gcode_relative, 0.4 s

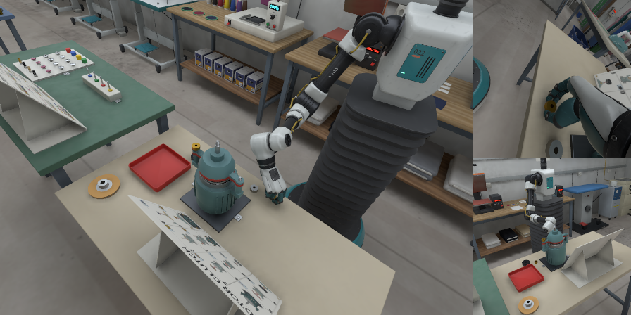R 440 -262 15, 1 0 -100, 50 87 0, 19, tips 15 29 124, 24 61 125, 6 64 125, -10 43 56, -22 42 51. Base. Camera 1012 -185 770, -64 -28 -71, -47 88 8

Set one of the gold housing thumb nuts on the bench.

G91 G1 X0.3 Y-0.4 Z8.9 A0.0 B0.0 C0.0 S30.8
M100 (thumb) -1.5 -16.1 2.7
M100 (index) 0.0 13.3 2.1
M100 (middle) 0.0 10.4 1.6
M100 (ring) 0.1 -1.1 2.1
M100 (little) -0.2 -0.5 2.0
